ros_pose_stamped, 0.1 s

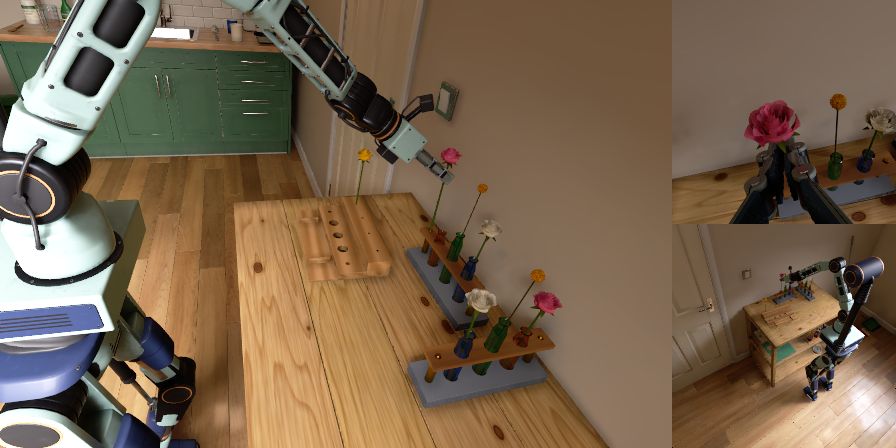R 736 112 1125, 81 1 -59, 5 -100 6, 3. Base. Camera 319 -539 1491, 22 78 -58, 97 -21 9
pose: {position: {x: 0.7360, y: 0.1117, z: 1.1250}, orientation: {x: 0.890, y: 0.035, z: 0.454, w: 0.014}}
gripper: {position: 0.0029}
base: {forward: 0.0000, left: 0.0000, turn_left: 0.000}

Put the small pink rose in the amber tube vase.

pose: {position: {x: 0.7589, y: 0.1095, z: 1.1290}, orientation: {x: 0.882, y: 0.074, z: 0.465, w: 0.005}}
gripper: {position: 0.0000}
base: {forward: 0.0000, left: -0.0002, turn_left: 0.000}
